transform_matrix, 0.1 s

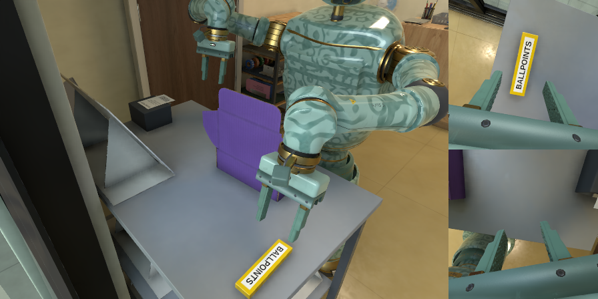R 464 -213 194, 15 0 -99, 41 -91 6, 49. L 733 295 122, 25 2 -97, 9 -100 0, 61. Base. Camera 1055 513 534, -55 -62 -55, -75 66 0
right matrix: 0.901 0.408 0.148 0.464 0.412 -0.911 0.002 -0.213 0.135 0.059 -0.989 0.194; gripper: 0.049
left matrix: 0.963 0.090 0.255 0.733 0.088 -0.996 0.018 0.295 0.255 0.005 -0.967 0.122; gripper: 0.061
base: 0.000 0.000 0.000

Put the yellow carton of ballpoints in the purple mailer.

right matrix: 0.901 0.407 0.149 0.464 0.412 -0.911 0.001 -0.213 0.136 0.060 -0.989 0.194
left matrix: 0.962 0.098 0.254 0.735 0.096 -0.995 0.020 0.292 0.255 0.005 -0.967 0.080; gripper: 0.058
